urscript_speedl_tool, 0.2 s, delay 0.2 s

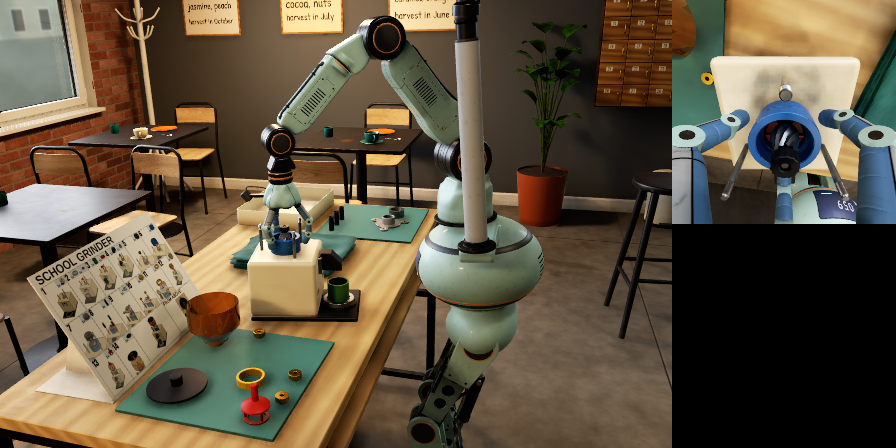R -148 546 1475, 1 100 0, 57 0 82, 85, tips 0 -50 146, 43 25 146, -44 26 147. Base. Camera 738, -1 33 94, 100 3 0

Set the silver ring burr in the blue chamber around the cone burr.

speedl(in_tool([0.003, 0.014, -0.118, 0.00, 0.00, 0.00]), a=5)
rq_move(120)
set_thumb([0.000, 0.023, 0.005])
set_index([-0.019, -0.015, 0.000])
set_middle([0.018, -0.013, 0.000])
set_base([0.000, 0.000, 0.00])
